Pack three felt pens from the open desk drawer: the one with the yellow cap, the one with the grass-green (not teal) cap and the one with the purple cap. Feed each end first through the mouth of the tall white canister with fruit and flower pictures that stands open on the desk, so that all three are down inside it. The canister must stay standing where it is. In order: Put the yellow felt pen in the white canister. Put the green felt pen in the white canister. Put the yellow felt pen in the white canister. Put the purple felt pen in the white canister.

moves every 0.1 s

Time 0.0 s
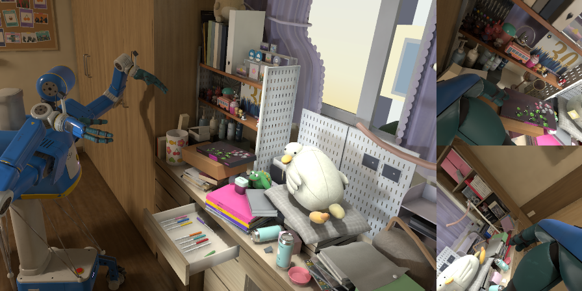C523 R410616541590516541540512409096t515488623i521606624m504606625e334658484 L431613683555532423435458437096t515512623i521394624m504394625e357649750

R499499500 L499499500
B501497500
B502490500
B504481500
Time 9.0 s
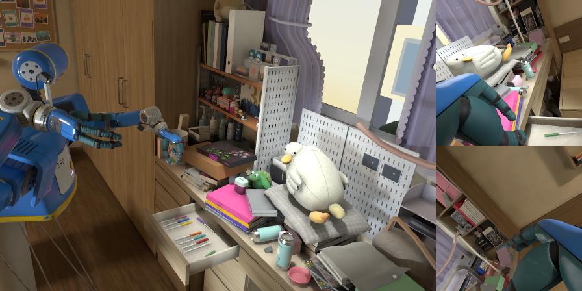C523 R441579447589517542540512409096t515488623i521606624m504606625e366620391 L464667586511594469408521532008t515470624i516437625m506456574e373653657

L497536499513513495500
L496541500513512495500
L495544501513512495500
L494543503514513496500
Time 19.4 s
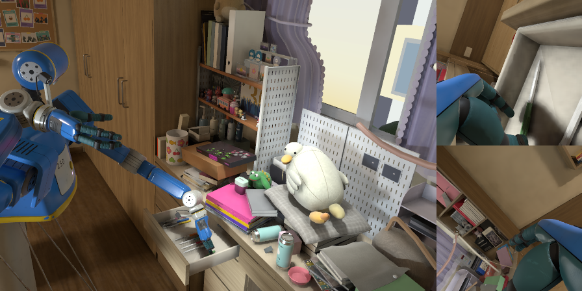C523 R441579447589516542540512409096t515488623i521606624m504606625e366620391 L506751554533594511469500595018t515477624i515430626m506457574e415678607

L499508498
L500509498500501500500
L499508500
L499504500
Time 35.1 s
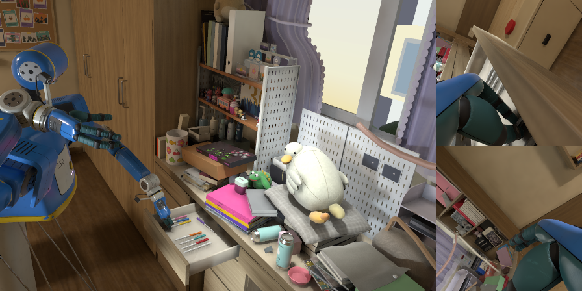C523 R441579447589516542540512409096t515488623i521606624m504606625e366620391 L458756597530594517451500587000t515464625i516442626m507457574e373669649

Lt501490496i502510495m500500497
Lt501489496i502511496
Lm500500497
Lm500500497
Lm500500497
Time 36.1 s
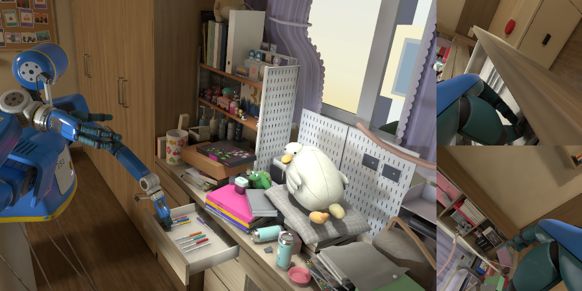C523 R441579447589517542540512409096t515488623i521606624m504606625e366620391 L457754597529594517450500587000t515462624i516443626m507456566e373669650

L496470498t501495499i501506498
L495462499t501496499i501505499m500499499
L495455501499498500500m500499501
L496454504497494500500m500500502
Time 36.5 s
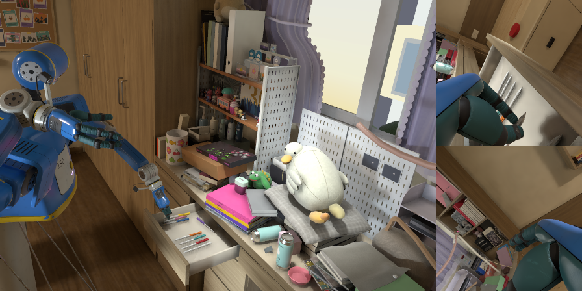C523 R441579447589516542540512409096t515488623i521606624m504606625e366620391 L456739597530594517450500586000t515463624i516442626m507456565e370661655

L497457507494488500500t501493498i501506498
L498459513492485499500t501492498i501507498m499500500
L497457521491485499500t501493498i501506498m500500499
L496456528492486499500t500495498i500504498
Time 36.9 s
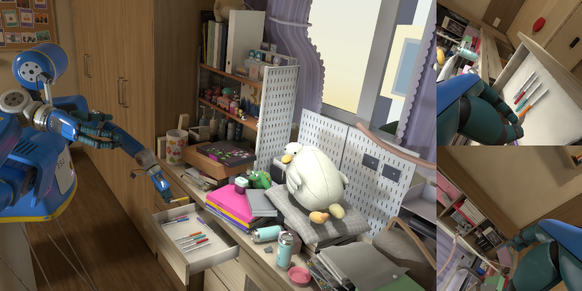C523 R441579447589516542540512409096t515488623i521606624m504606625e366620391 L455721602527595513434509574000t515463624i516442626m506456566e362651659

L494459532494488500500t501494498i501506498
L493465531494487500500t501493498i501507498
L494471526492485499500t501494498i501506498
L494478521491484499500t501493498i501507498
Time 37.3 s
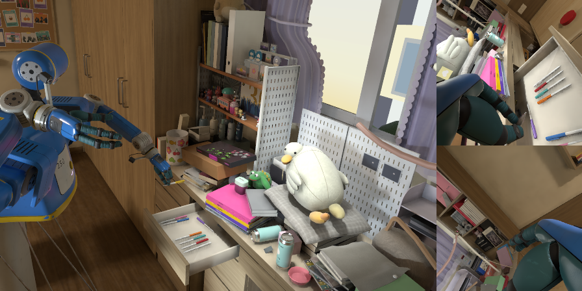C523 R441579448589516542540512409096t515488623i521606624m504606625e366620391 L453706614525596508420516558000t515463624i516443626m507456565e354634663

L494479522492484500500t501492497i501508497m500499499
L494478523492483500500t501495499i500504499e480485499
L494478524492483499500t501494499i500505499m499500500
L493477526492483499500t501493498i501506498m500501501
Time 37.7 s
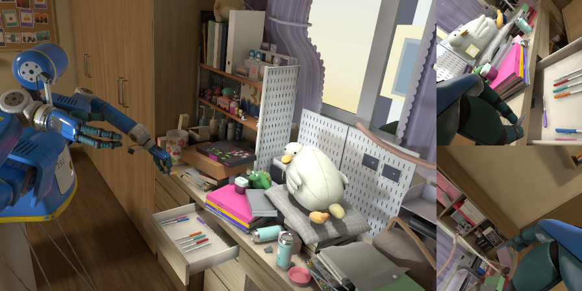C523 R441579448589517542540512409096t515488623i521606624m504606625e366620391 L451698624524597501409522535000t515463624i516442626m507455564e346627662

L493475528491483499500t501492497i501508497
L493475528491483499500t501491497i501509497m500500499
L492474530492482500500t501490497i501509497m500499498
L491474530492483500500t501489497i502510497
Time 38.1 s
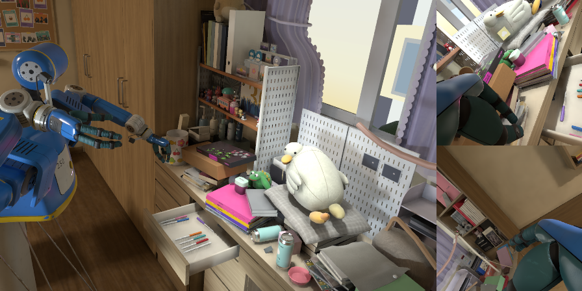C523 R441579448589516542540512409096t515488623i521606624m504606625e366620391 L448687636525597495404526507000t515463624i516443626m507455564e335625661

L492475529492483499500
L493477528492483499500m500500499
L494479526492483499500
L494481524491483500500t501493498i501507498
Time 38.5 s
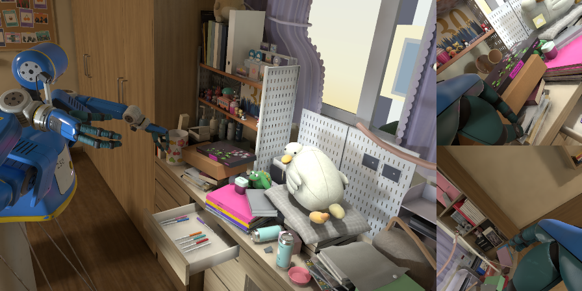C523 R441578448589516542540512409096t515488623i521606624m504606625e366620391 L446678648528595489405526480000t515462624i516443626m507455563e327630658

L495481524491483500500t500496498i500505498m500500501
L496482523492483499500m500501502
L497483523492482499500m500501503
L497484523492483500500t501495499
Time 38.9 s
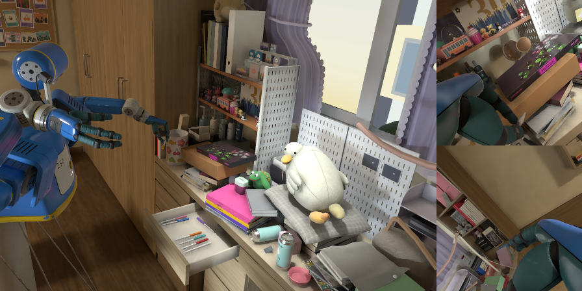C523 R441578448589516542540512409096t515488623i521606624m504606625e366620391 L444671658532593484414522453000t515463624i516443625m507456565e324633657

L498484523491483500500e502499501
L499484523491483499500e502498501
L499485524492483499500e505496502
L500483530492483500500
